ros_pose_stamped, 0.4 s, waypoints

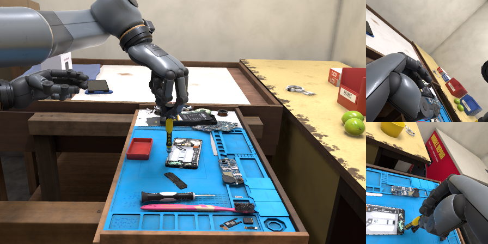R 697 -142 131, 5 -4 -100, 54 -84 6, 4, tips 17 35 123, 24 55 125, 6 56 124, -14 43 56. L 540 26 150, 89 -45 -6, -46 -89 -5, 42, tips 17 -17 124, 26 -76 124, 6 -75 124, -13 -41 66. Camera 451 -746 353, 39 85 -36, 91 -40 3
right_pose: {position: {x: 0.6966, y: -0.1415, z: 0.1309}, orientation: {x: 0.959, y: 0.280, z: 0.016, w: 0.027}}
right_gripper: {position: 0.0038}
right_thumb: {thumb_x: 0.0165, thumb_y: 0.0351, thumb_z: 0.1229}
right_index: {index_x: 0.0242, index_y: 0.0550, index_z: 0.1245}
right_middle: {middle_x: 0.0056, middle_y: 0.0558, middle_z: 0.1242}
right_ring: {ring_x: -0.0135, ring_y: 0.0426, ring_z: 0.0560}
left_pose: {position: {x: 0.5400, y: 0.0256, z: 0.1498}, orientation: {x: 0.704, y: -0.189, z: 0.669, w: 0.142}}
left_gripper: {position: 0.0419}
left_thumb: {thumb_x: 0.0170, thumb_y: -0.0175, thumb_z: 0.1236}
left_index: {index_x: 0.0262, index_y: -0.0763, index_z: 0.1245}
left_middle: {middle_x: 0.0056, middle_y: -0.0755, middle_z: 0.1240}
left_ring: {ring_x: -0.0131, ring_y: -0.0405, ring_z: 0.0664}

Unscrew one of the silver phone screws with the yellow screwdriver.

right_pose: {position: {x: 0.6975, y: -0.1411, z: 0.1271}, orientation: {x: 0.944, y: 0.328, z: 0.017, w: 0.025}}
right_gripper: {position: 0.0000}
right_thumb: {thumb_x: 0.0175, thumb_y: 0.0455, thumb_z: 0.1198}
right_index: {index_x: 0.0242, index_y: 0.0499, index_z: 0.1226}
right_middle: {middle_x: 0.0056, middle_y: 0.0499, middle_z: 0.1214}
right_ring: {ring_x: -0.0134, ring_y: 0.0426, ring_z: 0.0559}
left_pose: {position: {x: 0.5399, y: 0.0255, z: 0.1497}, orientation: {x: 0.704, y: -0.189, z: 0.669, w: 0.142}}
left_thumb: {thumb_x: 0.0171, thumb_y: -0.0173, thumb_z: 0.1234}
left_index: {index_x: 0.0266, index_y: -0.0761, index_z: 0.1244}
left_ring: {ring_x: -0.0133, ring_y: -0.0405, ring_z: 0.0665}
